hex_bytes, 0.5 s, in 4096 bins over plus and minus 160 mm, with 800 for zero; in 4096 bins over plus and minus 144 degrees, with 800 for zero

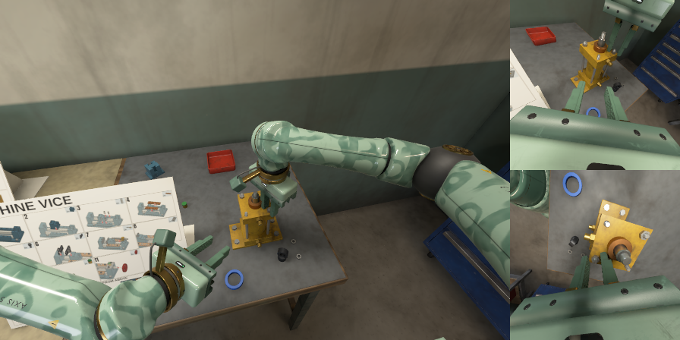R 38 456 338, 0 100 0, -66 0 75, 21. L -85 446 226, 46 49 74, 85 0 -53, 36. Base. Head -13 44. Camera 621, 0 69 72, 100 0 0

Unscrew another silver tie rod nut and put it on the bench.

7FC80580F8008047F6EF3800800800800800800ABA800800800800800
